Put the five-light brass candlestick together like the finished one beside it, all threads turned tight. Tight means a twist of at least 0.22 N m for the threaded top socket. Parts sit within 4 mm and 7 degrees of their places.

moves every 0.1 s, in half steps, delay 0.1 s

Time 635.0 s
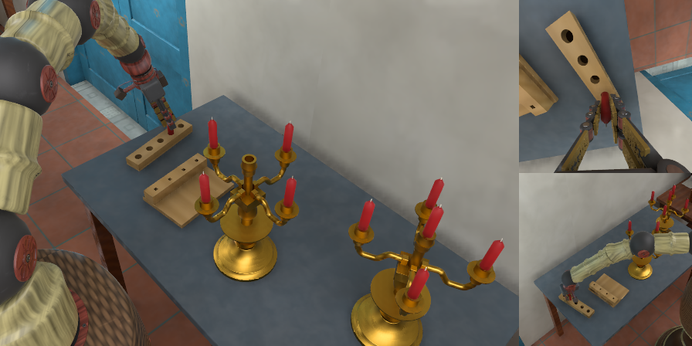C544 R443723536527595515452500588017e423596440

R501446494
R505432487
R520428461
R536432432
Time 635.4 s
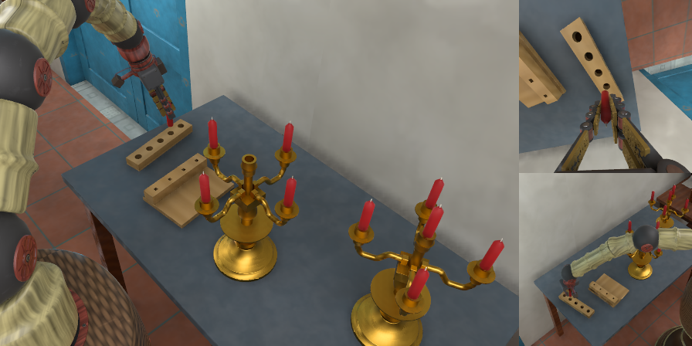C544 R444712534527595515452500588017e423587437

R543438418
R545440416
R545444418498500500500
R545444420
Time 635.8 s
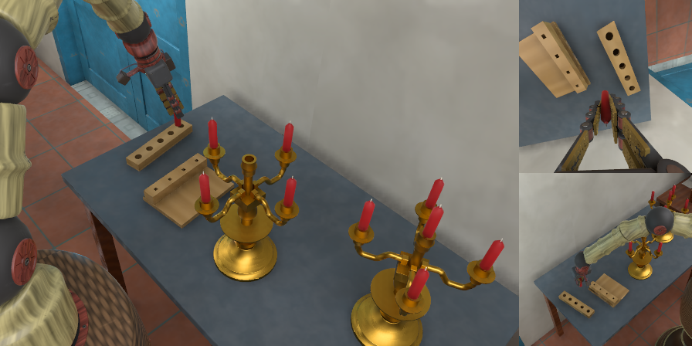C544 R453699517527595516452499587017e427568426

R550444421
R552442423498502500500
R555440424
R557438428
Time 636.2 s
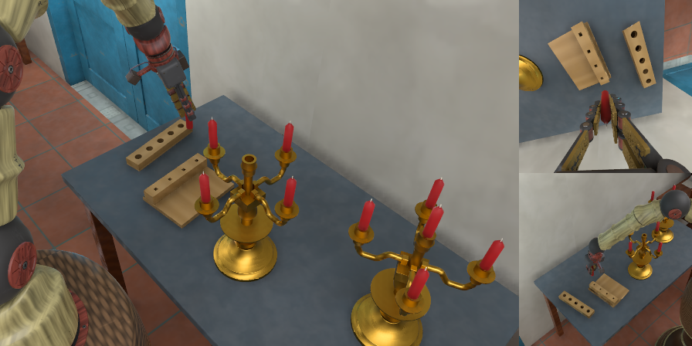C544 R464687500526595516452499588017e432553413

R558438431498500500500
R561440433
R563440434
R561438433
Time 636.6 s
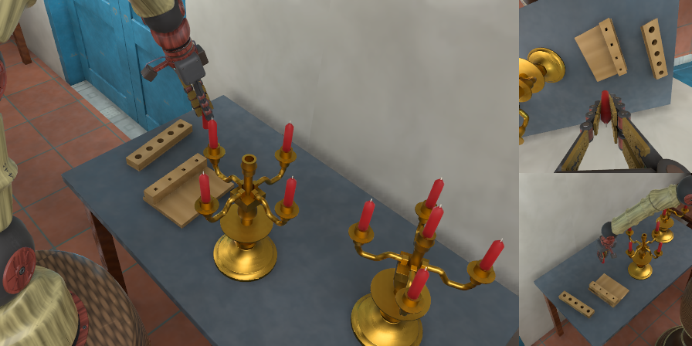C544 R479673484526595515452499587017e438538396

R558438430
R553440425
R547442420
R543444417
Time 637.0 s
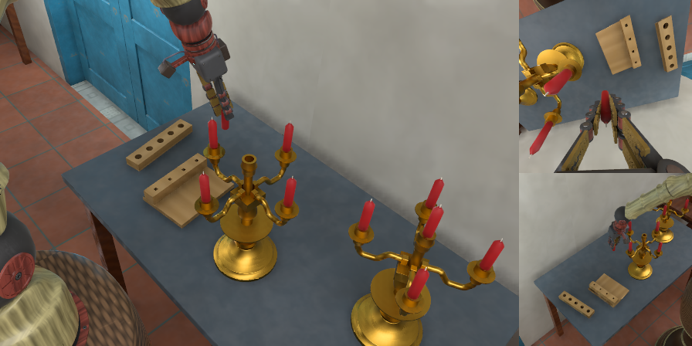C544 R490661468526595515451499587017e440529381

R537446412
R533450409
R526452406
R524454404
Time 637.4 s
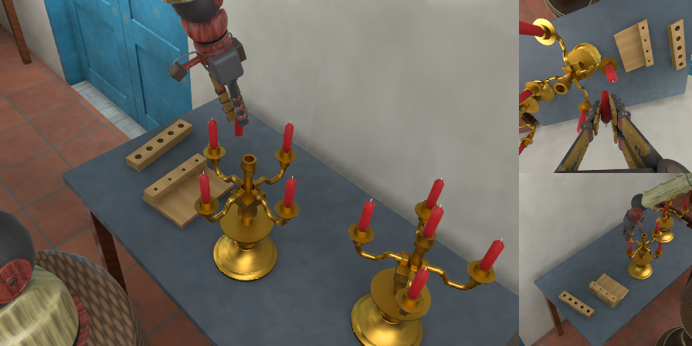C544 R497651448526595515452499587017e437522364

R522456407
R520464416
R513486442
R507506468
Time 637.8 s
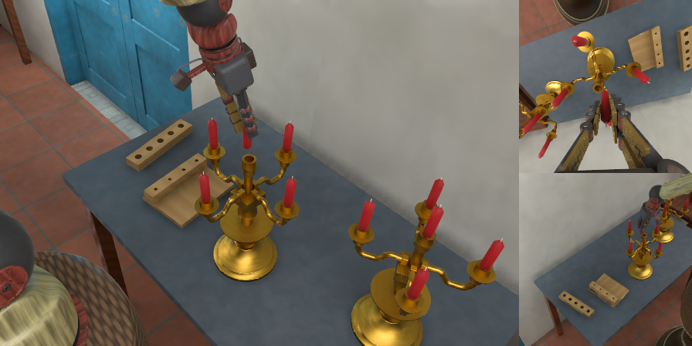C544 R501644432526595516452499587017e433518353

R505514485
R503508493500500498500
R501500494
hold
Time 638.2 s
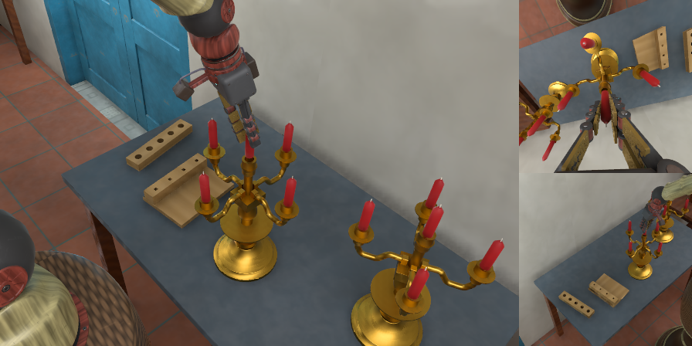C544 R502647430527595514452500588017e433518352

hold
hold
hold
hold
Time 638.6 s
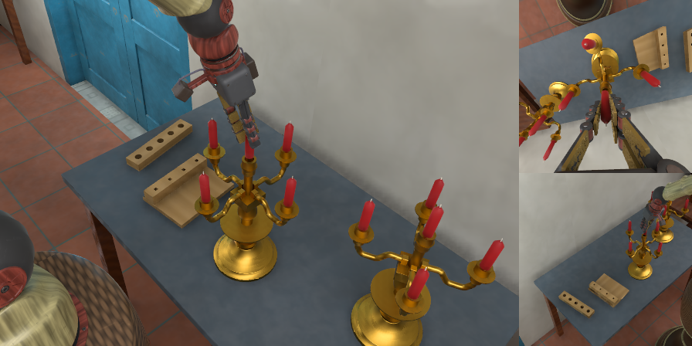C544 R502647429527595515452500588017e433518352

hold
hold
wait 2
R499500496
R499504496
